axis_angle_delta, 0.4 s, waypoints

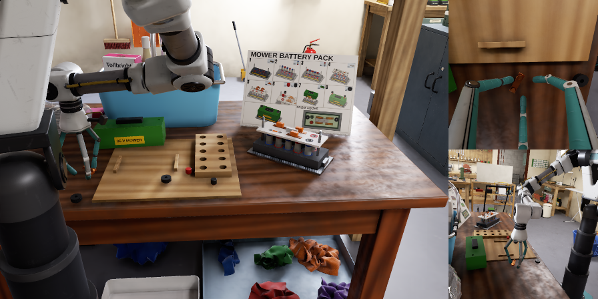R 495 -43 16, 0 0 -100, -70 72 0, 50, tips 0 -32 199, 27 16 199, -28 16 200. Base. Camera -524 -159 596, 84 -27 -47, -31 -95 0

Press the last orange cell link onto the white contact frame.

position: 0.3 -0.3 1.7; gripper: 5.0; thumb: 0.0 0.0 0.0; index: 0.0 0.0 0.0; middle: 0.0 0.0 0.0
base: 0.0 0.0 0.0
